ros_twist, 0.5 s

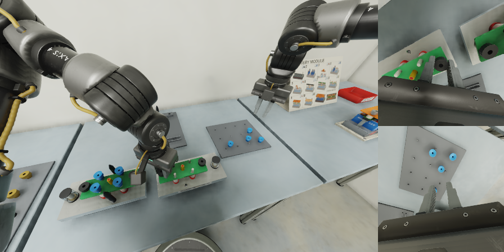R 550 -280 1044, 0 0 -100, -63 -78 0, 24. L 330 95 962, 0 0 -100, 39 92 0, 26. Base. Head 1 43. Camera 133 1 1352, 73 2 -68, 2 -100 0

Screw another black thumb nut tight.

right_twist: {linear: {x: 0.000, y: 0.000, z: 0.000}, angular: {x: 0.00, y: 0.00, z: 0.00}}
right_gripper: {position: 0.024}
left_twist: {linear: {x: 0.000, y: 0.000, z: 0.000}, angular: {x: 0.00, y: 0.00, z: -0.01}}
left_gripper: {position: 0.041}
cmd_vel: {linear: {x: 0.000, y: 0.000}, angular: {z: 0.000}}
head: {pan: 0.00, tilt: 0.00}
